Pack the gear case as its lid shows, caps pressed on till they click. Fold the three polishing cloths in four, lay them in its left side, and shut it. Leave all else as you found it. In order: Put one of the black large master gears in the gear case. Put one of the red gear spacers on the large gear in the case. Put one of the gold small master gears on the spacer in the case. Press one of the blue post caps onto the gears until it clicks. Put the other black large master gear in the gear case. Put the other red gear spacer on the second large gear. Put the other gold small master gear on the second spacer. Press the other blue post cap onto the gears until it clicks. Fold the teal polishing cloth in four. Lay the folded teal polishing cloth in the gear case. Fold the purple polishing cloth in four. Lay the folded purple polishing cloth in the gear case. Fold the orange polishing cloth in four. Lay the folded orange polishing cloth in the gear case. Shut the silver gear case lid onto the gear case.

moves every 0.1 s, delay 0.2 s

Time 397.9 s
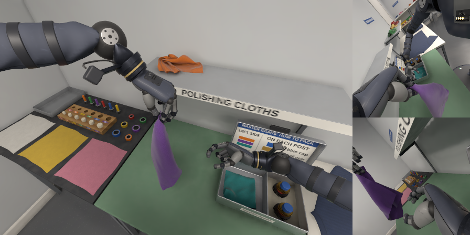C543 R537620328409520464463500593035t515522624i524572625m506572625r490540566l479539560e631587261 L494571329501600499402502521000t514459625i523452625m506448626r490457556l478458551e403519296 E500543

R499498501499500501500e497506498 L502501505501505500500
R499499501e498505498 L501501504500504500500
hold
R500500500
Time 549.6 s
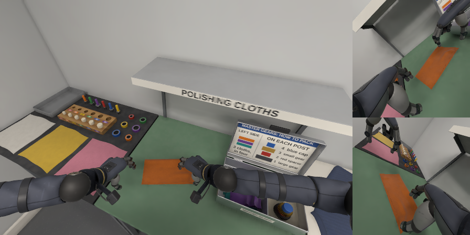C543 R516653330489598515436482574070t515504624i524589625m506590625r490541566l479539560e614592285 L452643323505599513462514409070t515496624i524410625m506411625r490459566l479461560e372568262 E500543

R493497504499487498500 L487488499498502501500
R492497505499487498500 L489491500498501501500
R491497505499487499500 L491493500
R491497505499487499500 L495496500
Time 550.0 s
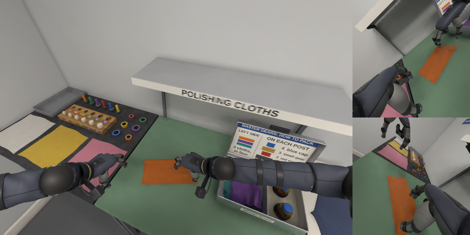C543 R513651331489599511421484560070t515504624i524589625m506590625r490541566l479539560e613585291 L445636322504599509459510410070t515496624i524410625m506411625r490459566l479461560e369562255 E500543

R490497506498487498500
R490498507498487498500e481467526
R489498507499487499500
R489498507499488499500
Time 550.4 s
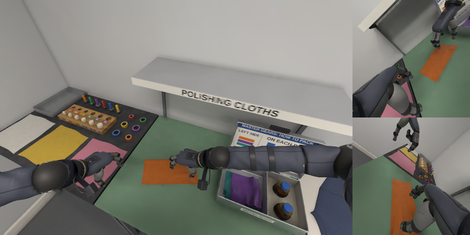C543 R509650334489599507411487543070t515504624i524589625m506590625r490541566l479539560e607575300 L443634322504600508459509409070t515496624i524410625m506411625r490459566l479461560e368560253 E500543

R490498507499488498500e472467521
R491499508499489498500e477483514
R490499508499490499500e488504505
R490499507499490499500
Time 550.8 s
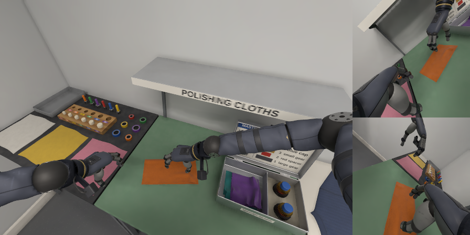C543 R505650337491599504404490525070t515504624i524589625m506590625r490541566l479539560e596561310 L443634322504600508459509409070t515496624i524410625m506411625r490459566l479461560e368560253 E500543

R491499505499491499500
R493500505500492499500
R493500505500493499500
R494500504499495500500
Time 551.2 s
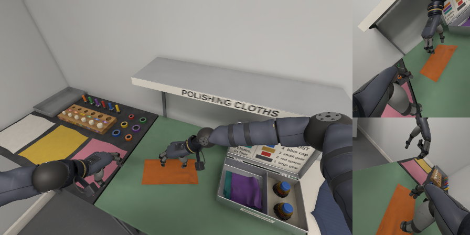C543 R500649340492600501401492511070t515504624i524589625m506590625r490541566l479539560e592565312 L443634322504600508459509409070t515496624i524410625m506411625r490459566l479461560e368560253 E500543

R495500503499496500500
hold
hold
hold
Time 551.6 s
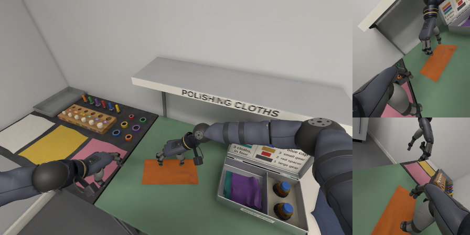C543 R498649342493600500400493502070t515504624i524589625m506590625r490541566l479539560e589569312 L443634322504600508459509409070t515496624i524410625m506411625r490459566l479461560e368560253 E500543

R499505502
R498511505500499499500
R497517506500498498500
R497520507
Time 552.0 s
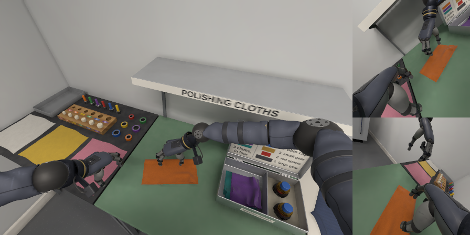C543 R497650342493600500400493502070t515504624i524589625m506590625r490541566l479539560e589570312 L443634322504600508459509409070t515496624i524410625m506411625r490459566l479461560e368560253 E500543

R498521506500499498500e488511500
R499520505501499498500
R499520504501499499500
R499521503500499499500
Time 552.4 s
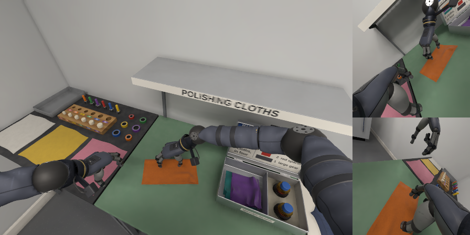C543 R496658345496600499400496500070t515504624i524589625m506590625r490541566l479539560e583576312 L443634322504600508459509409070t515496624i524410625m506411625r490459566l479461560e368560253 E500543

R499519502
R500516501500500499500
R500513500
R500510500
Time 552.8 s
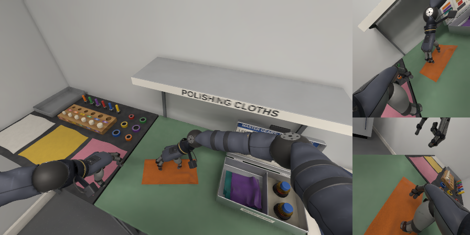C543 R496667346497600499400497498070t515504624i524589625m506590625r490541566l479539560e579582311 L443634322504600508459509409070t515496624i524410625m506411625r490459566l479461560e368560253 E500543

hold
R500501500
hold
hold
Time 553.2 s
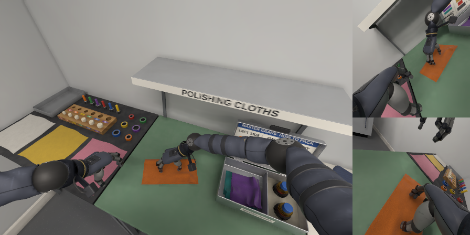C543 R496672346498600499400498498070t515504624i524589625m506590625r490541566l479539560e577586310 L443634322504600508459509409070t515496624i524410625m506411625r490459566l479461560e368560253 E500543

R500502500
R501504500
R501504500
R500504500
R499504500
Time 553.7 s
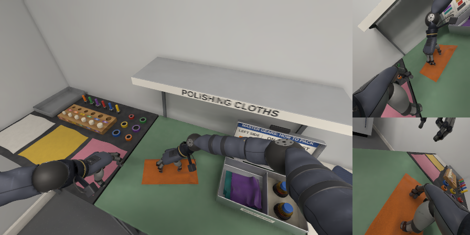C543 R496673346498600500400498498070t515504624i524589625m506590625r490541566l479539560e577586310 L443634322504600508459509409070t515496624i524410625m506411625r490459566l479461560e368560253 E500543

R500503500
hold
hold
Rt500501500
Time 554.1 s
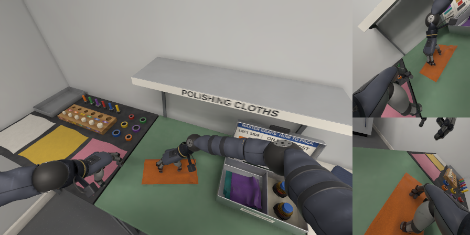C543 R496674347498600500400498498071t515503624i524589625m506589625r490541566l479539560e576587310 L443634322504600508459509409070t515496624i524410625m506411625r490459566l479461560e368560253 E500543

Rt500502501
Rt500506500i500496500m500496500
Ri500495500m500495500
Rt500505500i500495500m500495500
R500503499t500506500i500495500m500495500
R500503499500500500500t500506500i500495500m500495500
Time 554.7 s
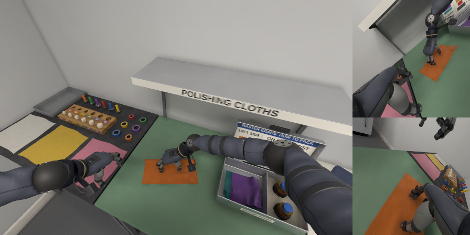C543 R496673347498600500400498498065t515506624i524585625m507586625r490541566l479539560e576587310 L443634322504600508459509409070t515496624i524410625m506411625r490459566l479461560e368560253 E500543

Ri500495500m500495500
Rt500506500i500495500m500495500
Rt500506500i500495500m500495500
Ri500495500m500495500
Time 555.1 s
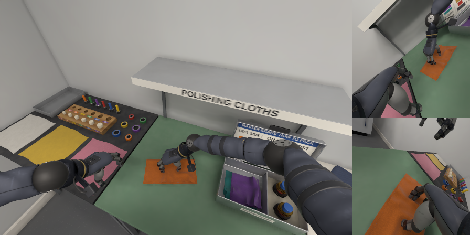C543 R496673347499600500400499498056t515509624i524580625m507581625r490541566l479539560e576587310 L443634322504600508459509409070t515496624i524410625m506411625r490459566l479461560e368560253 E500543

Rt500506500i500495500m500495500
Ri500495500m500495500
Rt500505500i500495500m500495500
Rt500505500i500495500m500495500
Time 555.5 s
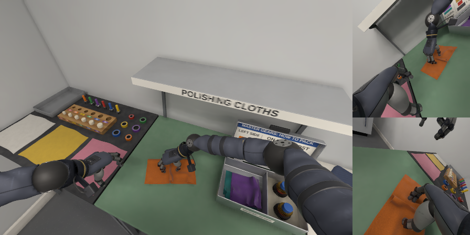C543 R496673347499600500400499498047t515513624i524574625m507575625r490541566l479539560e576587310 L443634322504600508459509409070t515496624i524410625m506411625r490459566l479461560e368560253 E500543

Rt500505500i500495500m500495500
Rt500505500i500495500m500495500
Rt500505500i500495500m500495500
Rt501505500i500495500m500495500
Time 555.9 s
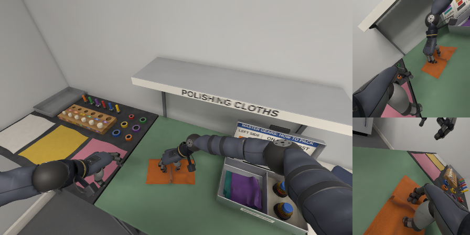C543 R496673347499600500400499498039t515516624i524569625m507570625r490541566l479539560e576587310 L443634322504600508459509409070t515496624i524410625m506411625r490459566l479461560e368560253 E500543

Rt501505500i500495500m500495500
Rt501505500i500495500m500495500
Rt500505500i500495500m500495500
Rt500506500i500495500m500495500
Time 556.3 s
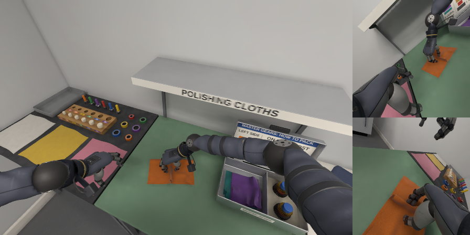C543 R496673347499600500400499498028t515520624i524562626m507563625r490541566l479539560e576587310 L443634322504600508459509409070t515496624i524410625m506411625r490459566l479461560e368560253 E500543

Ri500494500m500495500
Rt500506500i500494500m500495500
Rt500506500i500494500m500495500
Rt500506500i500494499m500494500
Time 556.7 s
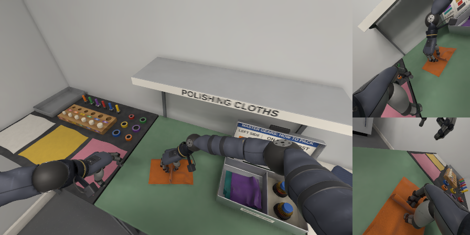C543 R496673347499600500400499498017t515524624i524555626m507557625r490541566l479539560e576587310 L443634322504600508459509409070t515496624i524410625m506411625r490459566l479461560e368560253 E500543

Rt500507500i500494499m500494500
Rt500507500m500494500
Rt501508499
Rt501509498i499497499m499496498
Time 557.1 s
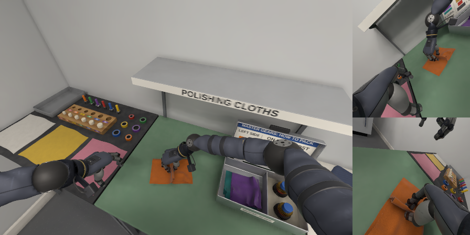C543 R496673347499600500400499498006t514529625i524549625m507551626r490541566l479539560e576587310 L443634322504600508459509409070t515496624i524410625m506411625r490459566l479461560e368560253 E500543

Rt502520494i497492497m498491495r500500498l500500498
Rt503529489i495487494m498486492r500500497l501500497
Rt504531488i495487494m498485492
Rm499486492r500500497l501501497
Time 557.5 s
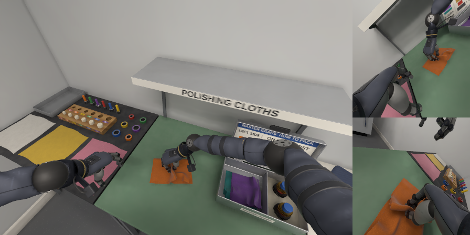C543 R496673347498600500400498498001t514532624i524547625m505549626r490541565l479539559e576587310 L443634322504600508459509409070t515496624i524410625m506411625r490459566l479461560e368560253 E500543

Rm498485491r500500497
Rt504531487l500500498
Rr500500497l500500498
Rl500500498
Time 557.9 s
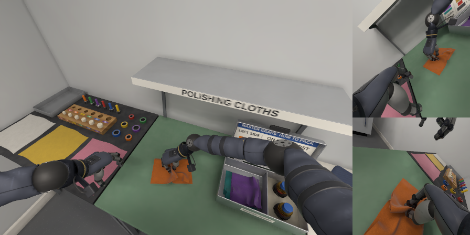C543 R496673347498600500400498498000t514533625i526546624m507548626r490540561l479540555e576587310 L443634322504600508459509409070t515496624i524410625m506411625r490459566l479461560e368560253 E500543

Rr500501497l500501498
Rl500501498
Rr500501498
Rl500501499
Rr499501499l500501499
hold
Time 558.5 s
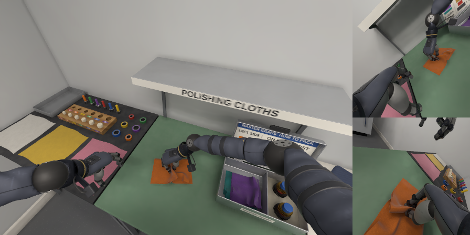C543 R496673347498600500400498498000t514533625i526546624m507548626r490541557l478541552e576587310 L443634322504600508459509409070t515496624i524410625m506411625r490459566l479461560e368560253 E500543

Rr499501499
Rr500501499
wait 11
R501499499e501495502
R501493498
R500486499
R500482500
